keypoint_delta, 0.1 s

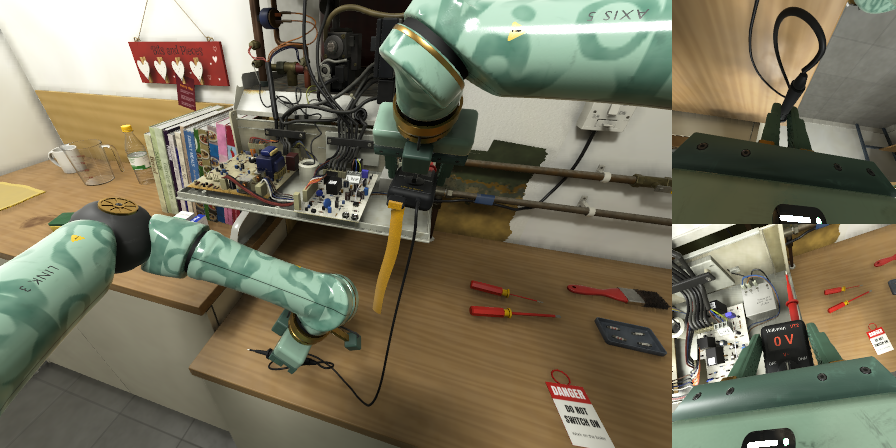R 123 182 402, 19 80 58, 94 1 -33, 62. L -104 514 310, -45 88 13, -33 -3 -94, 11. Base. Head 16 34. Camera 599, 0 57 82, 100 0 0

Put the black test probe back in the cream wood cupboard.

R500500499509500498490498506 L542541517470476523463475503 B500500500
